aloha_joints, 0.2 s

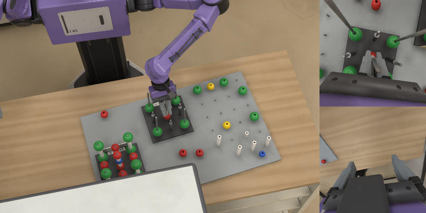R joints 155 -3 -23 77 42 -98 8, 528 -363 1089, 0 0 -100, 0 -100 0, 94. L joints 129 65 49 126 53 80 49, 496 268 881, 42 7 -91, 18 -98 0, 13. Torso joints 649. Base. Camera 1349 202 2542, -47 2 -88, 13 99 -4
[2.253, 1.136, 0.851, 2.196, 0.922, 1.395, 0.851, 0.14, 2.714, -0.052, -0.406, 1.339, 0.734, -1.712, 0.137, 1.00, 0.649, 0.000, 0.000, 0.000]

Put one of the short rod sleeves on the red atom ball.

[2.245, 1.136, 0.848, 2.198, 0.918, 1.386, 0.858, 0.07, 2.715, -0.051, -0.407, 1.340, 0.734, -1.712, 0.137, 1.00, 0.649, 0.000, 0.000, 0.000]
